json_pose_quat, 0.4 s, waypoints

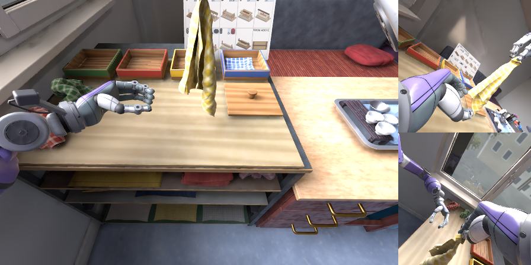R 590 8 377, 0 9 -100, 3 100 9, 0, tips 12 45 123, 22 47 125, 2 52 126, -13 47 121. L 512 122 175, 6 -98 -21, -100 -6 0, 36, tips 15 -22 124, 21 -72 126, 4 -73 125, -12 -72 121. Base. Head 0 50. Camera 197 0 435, 64 0 -77, 0 -100 0
{"right": {"position": [0.590, 0.008, 0.377], "rotation": [0.001, -0.014, -0.999, -0.046], "gripper": 0.000, "thumb": [0.012, 0.045, 0.123], "index": [0.022, 0.047, 0.125], "middle": [0.002, 0.052, 0.126], "ring": [-0.013, 0.047, 0.121]}, "left": {"position": [0.512, 0.122, 0.175], "rotation": [0.429, 0.566, -0.533, 0.460], "gripper": 0.036, "thumb": [0.015, -0.022, 0.124], "index": [0.021, -0.072, 0.126], "middle": [0.004, -0.073, 0.125], "ring": [-0.012, -0.072, 0.121]}, "base": [0.000, 0.000, 0.000], "head": [0.002, 0.872]}

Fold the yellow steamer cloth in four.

{"right": {"thumb": [0.021, 0.083, 0.099], "index": [0.018, 0.023, 0.111], "middle": [0.006, 0.036, 0.118], "ring": [-0.013, 0.048, 0.121]}, "left": {"ring": [-0.012, -0.073, 0.121]}, "head": [0.001, 0.872]}
